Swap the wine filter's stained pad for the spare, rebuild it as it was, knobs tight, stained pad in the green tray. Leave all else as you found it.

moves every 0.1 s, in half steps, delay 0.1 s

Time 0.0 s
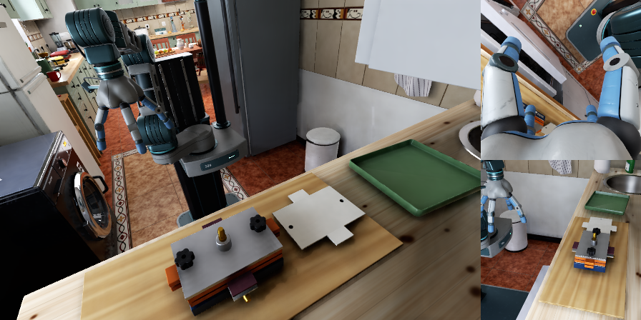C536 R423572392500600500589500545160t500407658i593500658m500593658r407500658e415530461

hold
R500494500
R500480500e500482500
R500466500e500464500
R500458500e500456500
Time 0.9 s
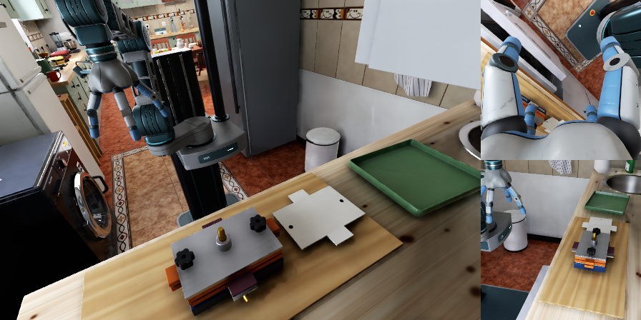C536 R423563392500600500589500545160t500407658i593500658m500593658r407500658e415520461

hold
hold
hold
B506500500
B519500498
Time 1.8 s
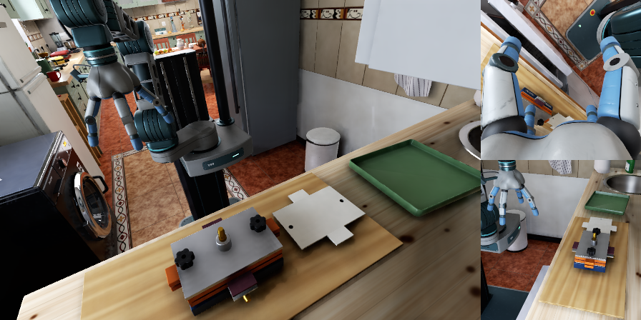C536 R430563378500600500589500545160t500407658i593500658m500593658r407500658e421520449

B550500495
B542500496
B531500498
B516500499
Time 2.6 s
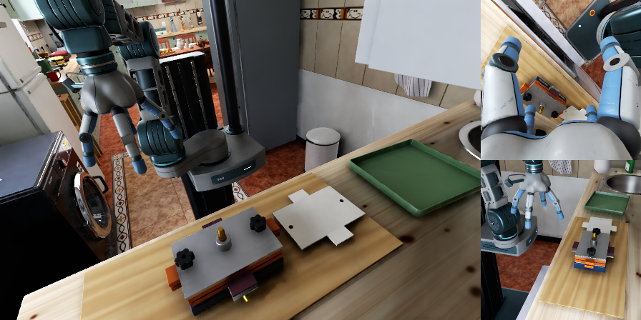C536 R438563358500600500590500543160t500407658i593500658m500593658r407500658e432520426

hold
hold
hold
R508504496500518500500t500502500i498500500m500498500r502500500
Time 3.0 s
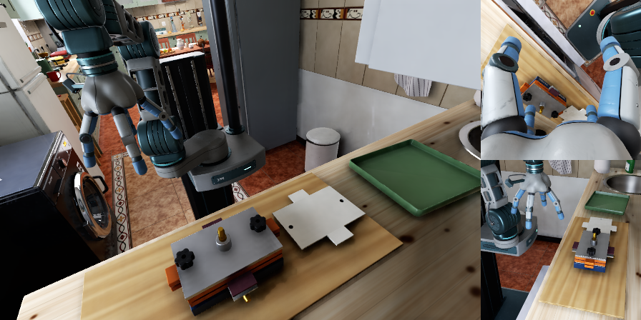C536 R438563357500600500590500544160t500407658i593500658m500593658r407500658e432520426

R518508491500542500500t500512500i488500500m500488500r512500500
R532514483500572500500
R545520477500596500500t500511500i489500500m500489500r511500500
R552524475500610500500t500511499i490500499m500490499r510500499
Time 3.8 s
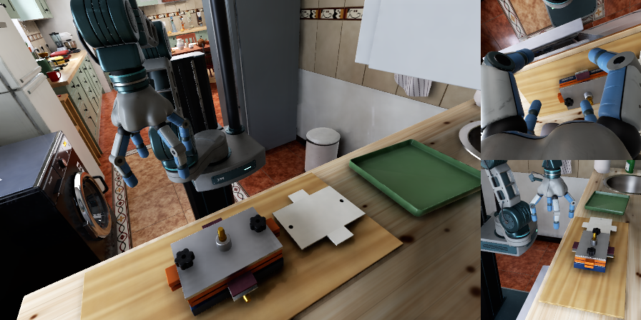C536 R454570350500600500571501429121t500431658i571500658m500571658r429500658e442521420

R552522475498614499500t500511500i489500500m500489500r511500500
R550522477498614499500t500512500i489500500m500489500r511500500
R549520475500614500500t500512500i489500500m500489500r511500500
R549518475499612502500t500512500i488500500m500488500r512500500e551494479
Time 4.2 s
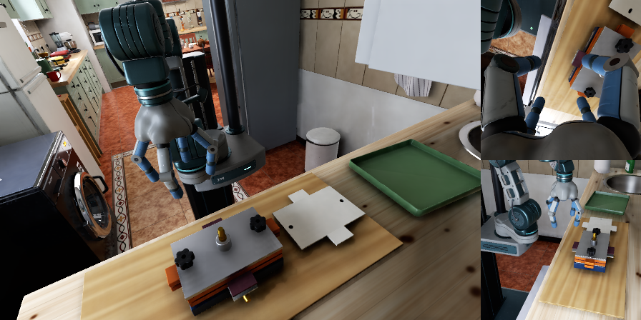C536 R465575345500600500493500400093t500446658i558500658m500558658r442500658e451520415

R550518477499612502500t500512500i488500500m500488500r512500500e560496484
R550518477500614500500t500512500i488500500m500488500r512500500e557496484
R549518475498614499500t500513500i487500500m500487500r513500500
R549516475498614499500t500506500i487500500m500487500r513500500
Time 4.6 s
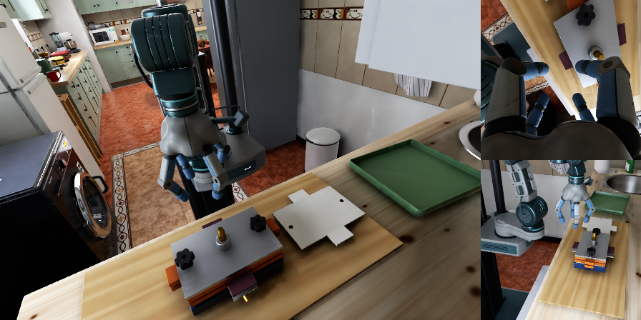C536 R475578340500600501427500431068t500459658i546500658m500546658r454500658e463519410

R547514477498614499500t500506500i492500500m500492500r508500500
R547514477500614500500i494500500m500494500r506500500
R549514475499614502500t500504499i495500498m500495498r505500498
R549518475499614502500t500508497i488500496m500488496r512500496
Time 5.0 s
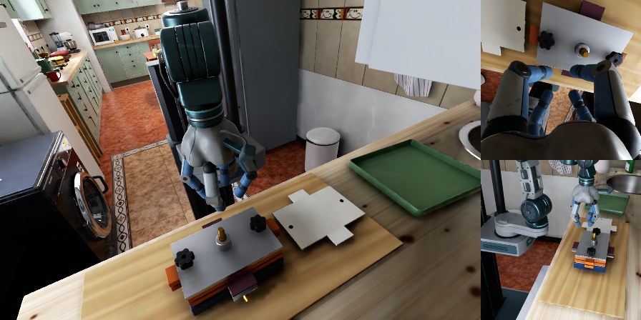C536 R486582334500600501402500520047t500468658i534500658m500534658r466500658e474518406

R549522475497612500500t500500499i498500500m500498500r502500500
R549532475498608499500t500498501
R547536477498598499500
R538532482500572500500
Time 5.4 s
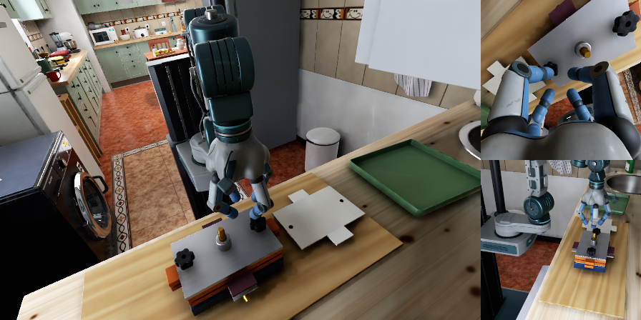C536 R497588329500600501447500585042t500469657i530500657m500530657r470500657e483517400

R523522488499544502500e540500492
R509512495497520500500e537500502
Re519500505
R499500502500500500500
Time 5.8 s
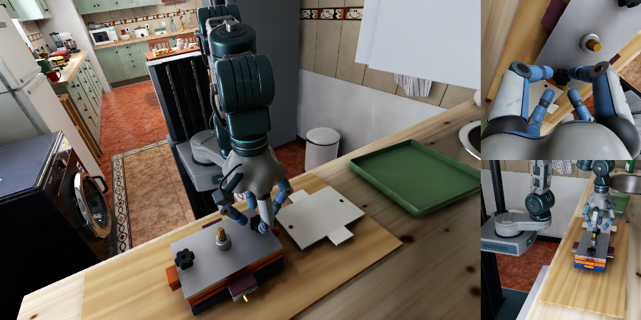C536 R502592327500600500473500596044t500468658i531500658m500531658r469500658e491517398

R497498500500500500500
R500500500
R500506500
R500512500
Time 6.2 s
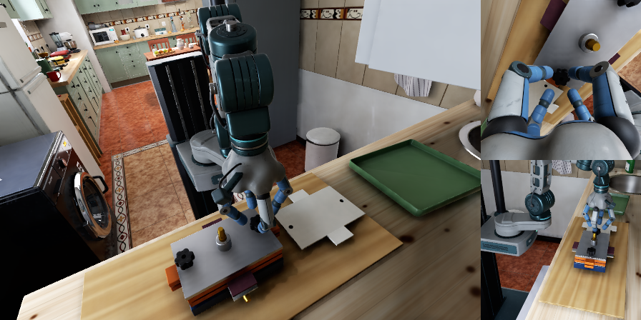C536 R501592327500600500473500596044t500468658i531500658m500531658r469500658e492517398

R499520502500502500500
R499526502
R499524502
R499518502
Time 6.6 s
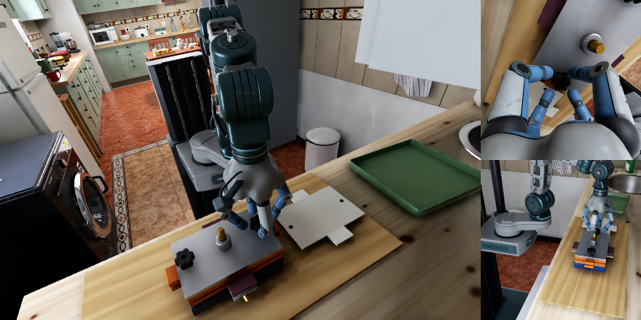C536 R501597327500600500474500597044t500468658i531500658m500531658r469500658e492517398

R500510500
hold
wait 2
Rt500506500i495500500m500495500r505500500
R500500500500498500500
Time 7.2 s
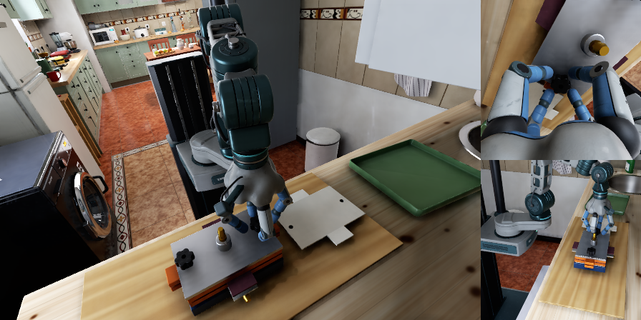C536 R501599328500600500474500597044t500468658i531500658m500531658r469500658e492517397

Rt500506500i495500500m500495500r505500500
R500500500500496500500t500506500i495500500m500495500r505500500
R500500500500478500500t500506500i499500500m500495500r502500500
R500500500500454500500t500502499i498500499m500499499
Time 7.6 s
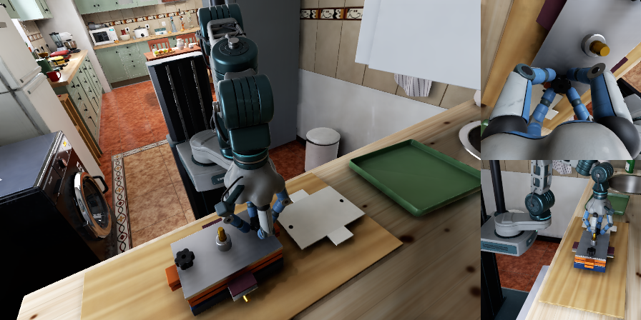C536 R501599328500600500472500596032t500475658i527500658m500526658r474500658e492517397

R500500500500424500500t500509495i484500493m500486493r515500493
R499500502500398500500t500518489i471500484m500473484r529500484
R499500502500386500500t500524486i462500476m500464477r537500476
R500498500500386500500i463500477m500466479r536500477
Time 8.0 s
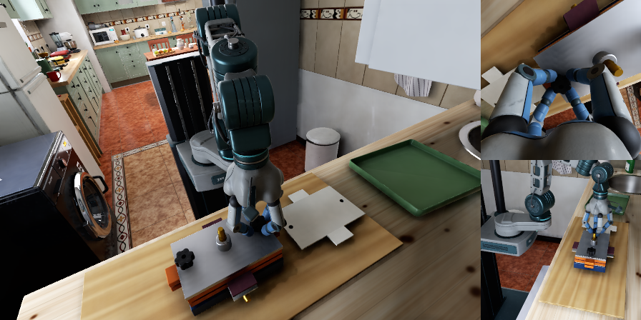C536 R501599328500600500428500569027t500478657i525500657m500523657r475500657e490517397

R498498499500386500500t500522488
R498498499500386500500t500521488
R498498499501386498500
R498498499501384498500
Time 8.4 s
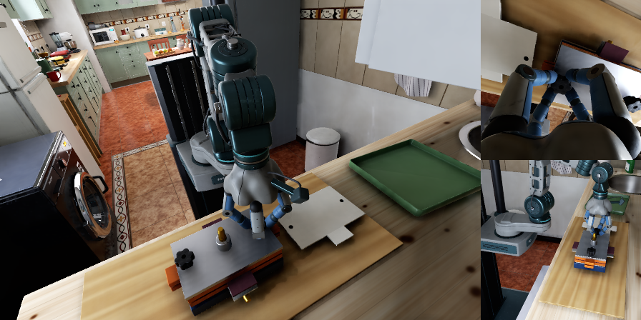C536 R501599328499600500400499492025t500479656i525500657m500522656r476500657e486517396

R498498499500384500500
R500498500500386500500
R498498499500386500500
R498498499501386498500
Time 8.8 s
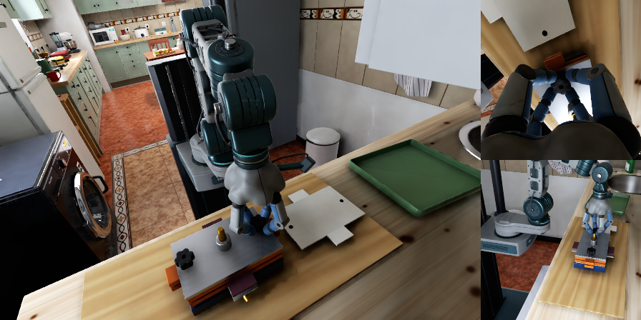C536 R501599328500600500441500420025t500479656i525500657m500522656r476500657e482516395

R500498500501386498500
R500498500500386500500
R500498500500384500500
R500498500500384500500
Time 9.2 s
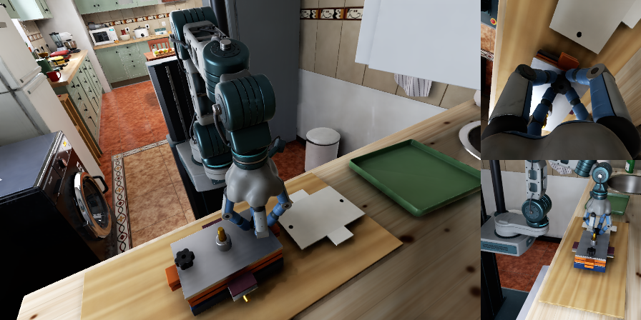C536 R501599328500600500521500402025t500479656i525500657m500522656r476500657e477516394

R501498498500386500500
R501498498500386500500
R500498500500386500500
R500498500500386500500
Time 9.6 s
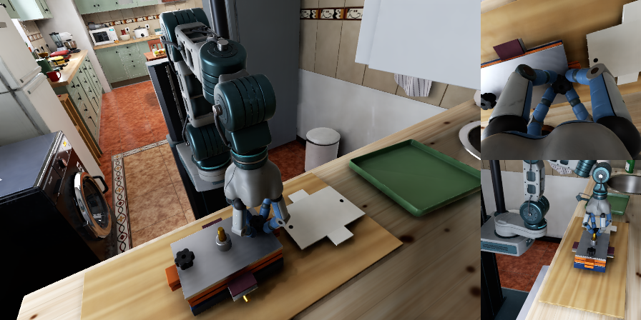C536 R501599328500600500587500451025t500479656i525500657m500522656r476500657e472517392

R500498500500386500500
R500498500500384500500
R500498500499384502500
R500498500499386502500
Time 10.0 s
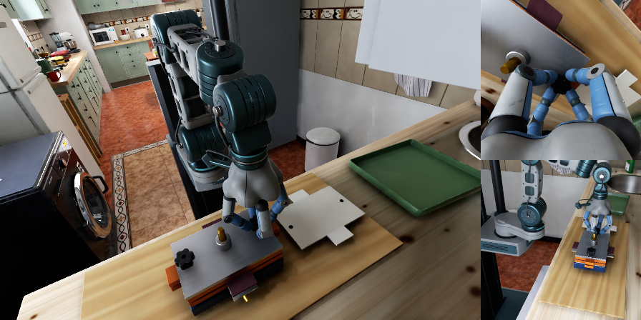C536 R501599327500600500594500534025t500479656i525500657m500522656r476500657e468517389

R500498500500386500500
R500498500500386500500
R500498500500386500500
R500498500500392500500
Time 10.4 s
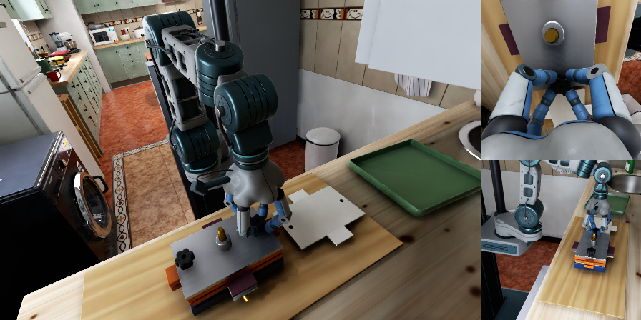C536 R501599327500600500537500593025t500479656i525500657m500522656r476500657e465517387

R500498500500424500500t500520489i463500476r536500477
R499498502498460499500
R499498502498478499500
R500498500500480500500
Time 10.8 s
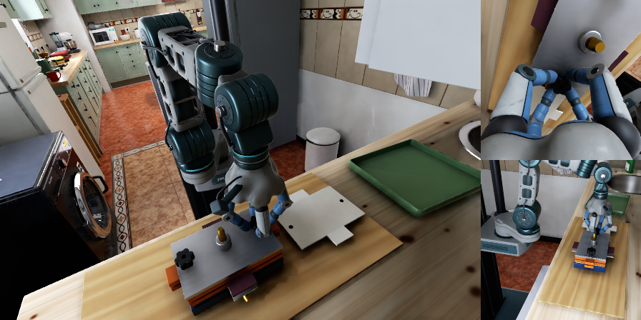C536 R501599327500600500481500598025t500479656i525500657m500522656r476500657e463517387

R500498500500482500500
R500498500500482500500
R500498500500480500500
R500498500500480500500
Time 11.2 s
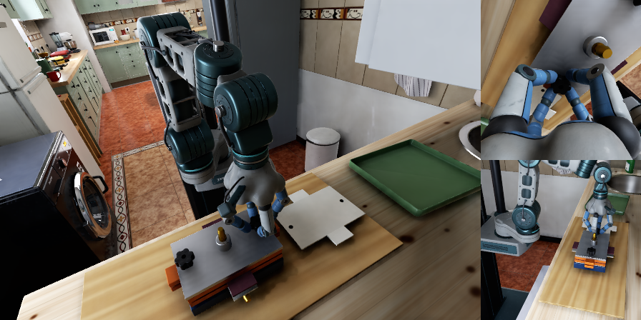C536 R501599327500600500467500594025t500479656i525500657m500522656r476500657e463517386

R498498499500482500500e487502494
R498498499500482500500e475506487
R497496497500480500500e465514479
R500498500498484499500e467518483
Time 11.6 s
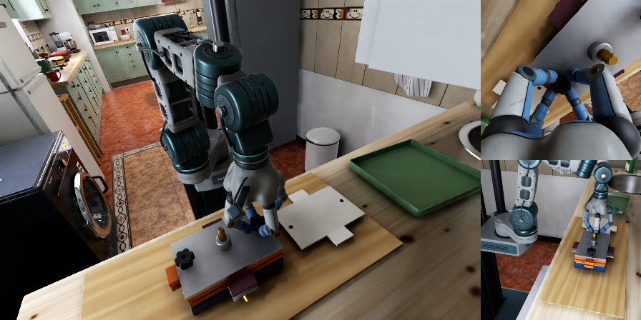C536 R501599327499600500454500589025t500479656i525500657m500522656r476500657e460518384

R499498502500492497500
hold
hold
hold
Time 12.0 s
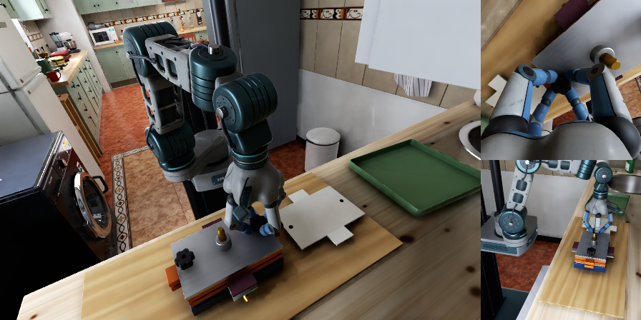C536 R501599328500600500447500585025t500479656i525500657m500522656r476500657e456520382

hold
Rt500512495i476500488m500479490r523500488
R500496500500504500500t500502499i496500498m500496498r504500498
R500496500500520500500t500498500i502500500m500502500r498500500
R500498500500542500500t500497500i504500500m500504500r496500500
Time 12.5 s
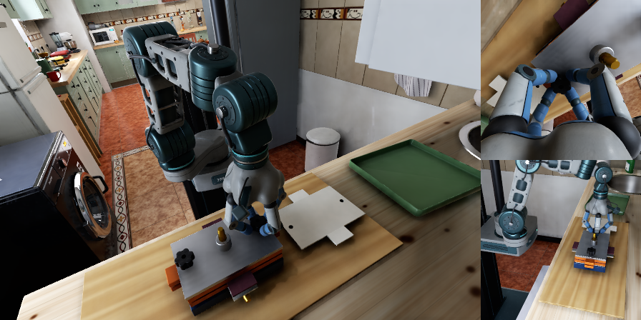C536 R501598328500600500450500586028t500477657i526500657m500524657r474500657e456520382

R500498500500574500500t500494500i505500500m500505500r495500500
R500498500500604500500t500493500i505500500m500506500r495500500
R500500500500618500500t500493500i503500500m500506500r497500500
R500500500500620500500t500497500m500503500
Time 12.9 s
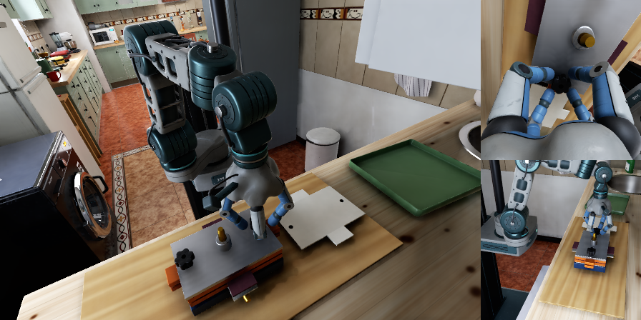C536 R501598327500600500508500600040t500470657i531500657m500530657r469500657e456519383

R499500502500620500500t500499501
R500500500502620501500
R500500500502622501500e503502497
R501500498500622500500
